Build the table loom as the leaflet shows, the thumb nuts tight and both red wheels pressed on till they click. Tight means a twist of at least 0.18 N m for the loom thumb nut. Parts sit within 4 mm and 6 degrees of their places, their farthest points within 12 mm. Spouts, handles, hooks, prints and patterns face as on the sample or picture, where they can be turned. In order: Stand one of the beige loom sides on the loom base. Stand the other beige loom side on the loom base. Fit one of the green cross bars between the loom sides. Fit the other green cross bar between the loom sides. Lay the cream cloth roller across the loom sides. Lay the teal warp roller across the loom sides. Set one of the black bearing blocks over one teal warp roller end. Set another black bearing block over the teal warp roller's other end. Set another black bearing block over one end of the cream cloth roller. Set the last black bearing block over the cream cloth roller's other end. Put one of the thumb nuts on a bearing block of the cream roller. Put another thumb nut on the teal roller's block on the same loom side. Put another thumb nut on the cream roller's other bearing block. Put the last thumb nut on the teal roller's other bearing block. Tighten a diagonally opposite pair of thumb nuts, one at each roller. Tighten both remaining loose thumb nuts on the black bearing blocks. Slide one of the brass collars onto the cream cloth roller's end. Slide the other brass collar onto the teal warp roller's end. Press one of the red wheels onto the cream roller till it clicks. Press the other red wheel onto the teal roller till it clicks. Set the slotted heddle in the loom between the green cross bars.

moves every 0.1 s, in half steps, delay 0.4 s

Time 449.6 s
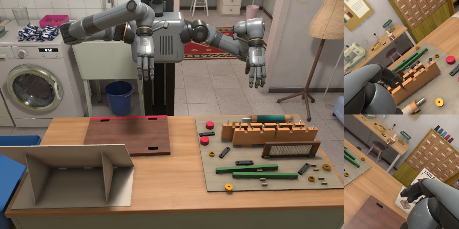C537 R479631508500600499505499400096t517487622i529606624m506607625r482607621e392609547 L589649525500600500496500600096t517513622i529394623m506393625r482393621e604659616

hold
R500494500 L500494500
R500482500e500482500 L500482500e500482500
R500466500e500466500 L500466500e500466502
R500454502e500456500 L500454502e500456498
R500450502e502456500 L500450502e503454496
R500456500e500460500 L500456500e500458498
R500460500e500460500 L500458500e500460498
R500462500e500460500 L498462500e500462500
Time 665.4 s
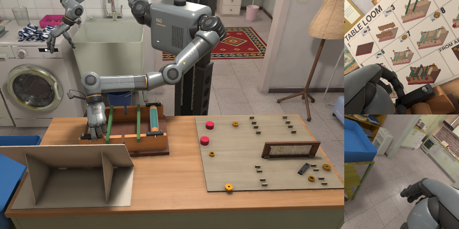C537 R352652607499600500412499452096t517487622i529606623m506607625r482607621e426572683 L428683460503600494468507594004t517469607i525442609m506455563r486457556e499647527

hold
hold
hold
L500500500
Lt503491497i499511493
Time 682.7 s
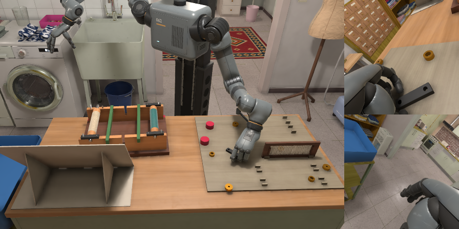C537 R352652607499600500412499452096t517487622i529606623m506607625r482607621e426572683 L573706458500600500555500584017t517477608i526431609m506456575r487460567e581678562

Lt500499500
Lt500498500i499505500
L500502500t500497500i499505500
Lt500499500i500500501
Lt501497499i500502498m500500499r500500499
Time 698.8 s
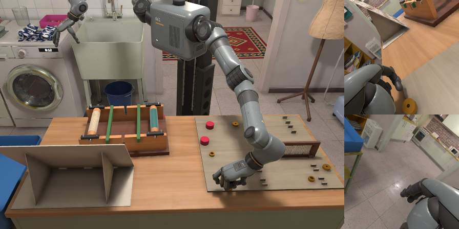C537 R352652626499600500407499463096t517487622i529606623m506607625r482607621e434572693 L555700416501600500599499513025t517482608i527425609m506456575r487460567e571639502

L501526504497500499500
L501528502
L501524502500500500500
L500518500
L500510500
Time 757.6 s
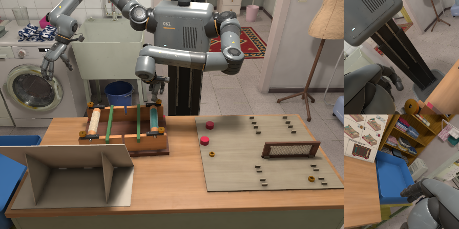C537 R372652537500600499441499419096t517487622i529606623m506607625r482607621e406572637 L486672520501600500479500402030t517484612i527421615m506456581r487460567e562623512

Lt500503499i500497499
Lm500493499
hold
Lt500501500i500499500
hold
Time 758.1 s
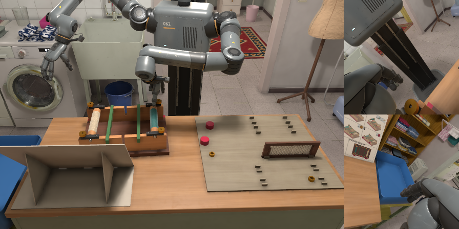C537 R372652537500600499441499419096t517487622i529606623m506607625r482607621e406572637 L486673520501600500479500402096t517511622i529396624m506397625r487460567e562623512

Rr500499500
Rr502482501
Rr504452490
Rr505437462
Rr503454450
hold
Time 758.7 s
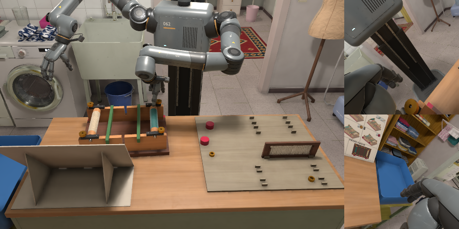C537 R372652537500600499441499419096t517487622i529606623m506607625r482607621e406572637 L486673520501600500479500402096t517513622i529394623m506393624r487460567e562623512

Rr500497479
Rr500500492
Rr500500495
hold
hold
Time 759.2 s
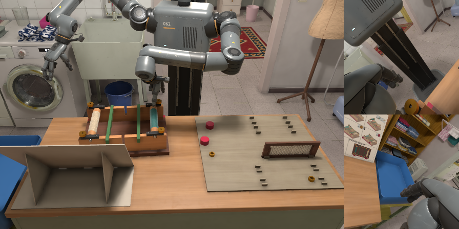C537 R372652537500600499441499419096t517487622i529606623m506607625r487541576e406572637 L486673520501600500479500402096t517513622i529394623m506393624r487460567e562623512

hold
R503500496498502498500
R506498489495504495500
R512496480490506490500
R516494471487510485500
R522490464483514482500
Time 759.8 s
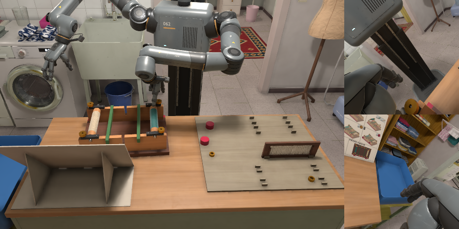C537 R372652537500600499441499419096t517487622i529606623m506607625r487541567e406572637 L486672520501600500479500402096t517513622i529394623m506393624r487460567e562623512

R525486456478516477500
R531484449475520471500
R532480443472522466500
R534474435470526459500
R537468430469528453500
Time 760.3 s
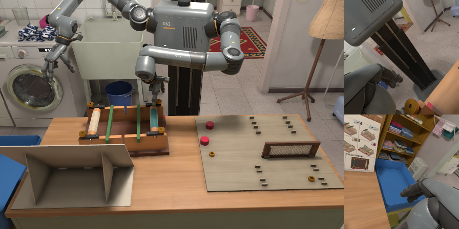C537 R377650529512598487433498425096t517487622i529606623m506607625r487541567e404573636 L485673520501600500479500402096t517513622i529394623m506393624r487460567e562623512

R539460426468530449500
R540454424467532442500
R538450424466534436500
R534444425468536428500
R531440427469536422500
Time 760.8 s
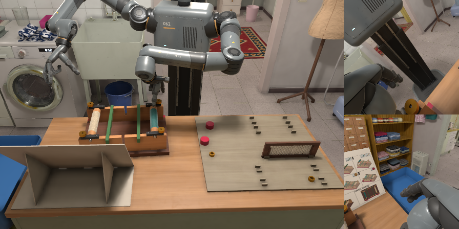C537 R386644513538583459420507441096t517487622i529606623m506607625r487541567e400577631 L485672520501600500479500402096t517513622i529394623m506393624r487460567e562623512

R527438428468536416500
R521438429471536410500
R516438432474536405500
R513442437476534399500
R508446440478534396500
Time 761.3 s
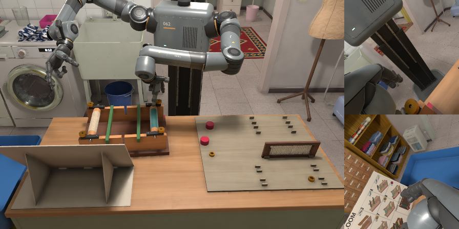C537 R398625488557526422423551461096t517487622i529606623m506607625r487541567e394583623 L485672520501600500479500402096t517513622i529394623m506393624r487460567e562623512

R505456444481532392500
R505464446484530389500
R504476450487528385500e494526448
R506486450487526383500e497526446
R512494451489524382500e501522443
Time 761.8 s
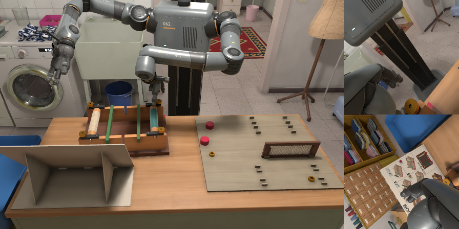C537 R400607470521465409484591461096t517487622i529606623m506607625r487541567e389591612 L485672520501600500479500402096t517513622i529394623m506393624r487460567e562623512

R517504455491522382500e503522445
R525510456493520382500e504526448
R533518458495520383500e509520445
R539522459497520383500e511520447
R544524462498522387500e515516446
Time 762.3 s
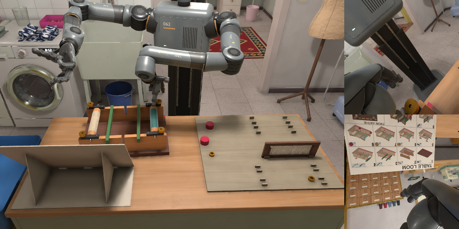C537 R400602456455470416564556446096t517487622i529606623m506607625r487541567e388597597 L485673520501600500479500402096t517513622i529394623m506393624r487460567e562623512

R546528464500526390500e517516448
R548530467501528394500e518516451
R546530473502530398500e520516453
R543534478503536405500e521514455
R537538481506542409500e523508456
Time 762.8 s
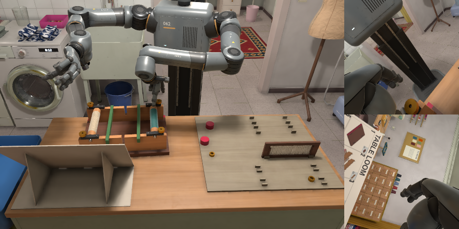C537 R408609446438527426571479433096t517487622i529606623m506607625r487541567e391603582 L485673520501600500479500402096t517513622i529394623m506393624r487460567e562623512

R525544487509548416500e525508458
R509548498513556427500e524504462 Le500502500
R494552511517560444500e521500467
R481550523521556459500e517496475 L500500502
R475546532522552472500e517494479 Le500500500
